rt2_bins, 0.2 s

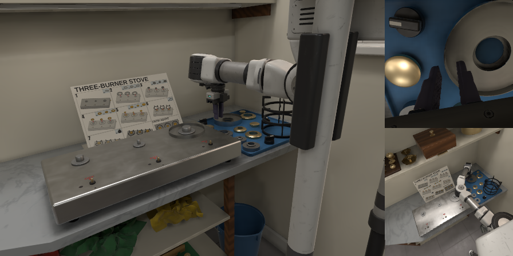R 862 -158 874, -1 0 -100, 23 -97 0, 22. Base. Camera -146 518 1269, 83 -44 -35, -48 -87 -6

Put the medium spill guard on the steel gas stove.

0 128 128 128 127 128 128 204 128 128 128
